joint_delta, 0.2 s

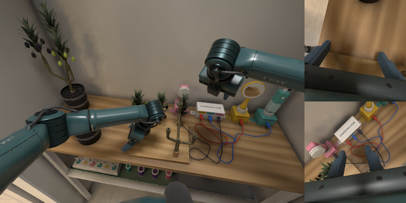R joints 89 31 -87 100 -123 98 99, 547 -160 253, 46 -29 -84, -55 -84 -1, 42. L joints 60 18 -84 80 -134 109 150, 466 167 38, 1 53 -85, 100 -2 0, 104. Torso joints 495. Base. Head 8 42. Camera 112 12 580, 73 11 -67, 14 -99 0

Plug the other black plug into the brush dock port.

R499500499501499499501500 L514534492569526512522500 T501 B500500500
